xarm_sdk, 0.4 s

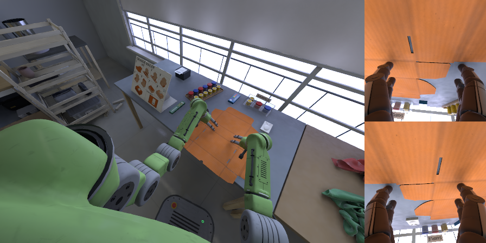R 577 -177 806, 45 -5 -89, 27 96 7, 126, tips 17 -75 146, 18 74 147, -18 74 147, -18 -74 147. L 664 93 805, 39 -21 -89, 35 93 -7, 126, tips 17 75 146, 18 -74 147, -18 -74 147, -18 74 147. Base. Camera 101 31 1495, 56 26 -79, 41 -91 0
right.set_servo_cartesian([576.8, -176.7, 805.5, 175.3, 26.3, 162.5])
right.set_gripper_position(850)
right.move_thumb(17.4, -75.4, 146.0)
right.move_index(18.4, 73.8, 146.7)
right.move_middle(-18.4, 73.7, 146.7)
right.move_ring(-18.4, -73.8, 146.7)
left.set_servo_cartesian([663.6, 93.1, 805.2, -175.6, 26.2, 161.5])
left.set_gripper_position(850)
left.move_thumb(17.5, 75.3, 146.1)
left.move_index(18.4, -74.1, 146.5)
left.move_middle(-18.4, -74.1, 146.5)
left.move_ring(-18.4, 74.1, 146.5)
base.move(0.0, 0.0, 0.0)

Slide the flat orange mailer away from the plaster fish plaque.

right.set_servo_cartesian([536.1, -163.5, 803.7, 175.0, 25.9, 161.9])
right.move_thumb(19.4, -73.4, 147.0)
right.move_index(18.4, 73.6, 146.7)
right.move_middle(-18.4, 73.6, 146.7)
right.move_ring(-18.4, -73.6, 146.7)
left.set_servo_cartesian([625.4, 105.3, 803.2, -174.8, 25.9, 161.8])
left.move_thumb(19.3, 72.9, 147.0)
